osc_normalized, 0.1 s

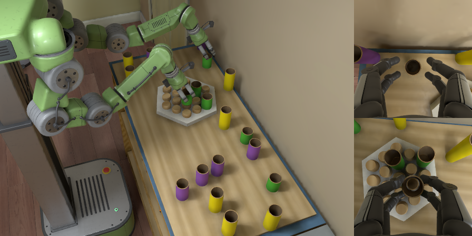R 539 -63 112, 42 4 -91, 12 -99 1, 28, tips 19 -22 146, 18 22 146, -18 22 146, -18 -22 146. L 734 189 103, 47 0 -88, 1 -100 0, 56, tips 19 36 147, 18 -36 147, -18 -36 146, -18 36 146. Base. Camera 146 -1099 1165, 22 64 -74, 95 -32 0

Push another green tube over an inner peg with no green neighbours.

[0.001, 0.005, -0.012, 0.000, 0.000, 0.000, 0.78, 0.000, 0.000, 0.000, 0.000, 0.000, 0.000, 0.000, 0.000, 0.000, 0.000, 0.000, 0.000, 0.000, 0.000, 0.000, 0.000, 0.000, 0.000, 0.10, 0.000, 0.000, 0.000, 0.000, 0.000, 0.000, 0.000, 0.000, 0.000, 0.000, 0.000, 0.000, 0.000, 0.000, 0.000]
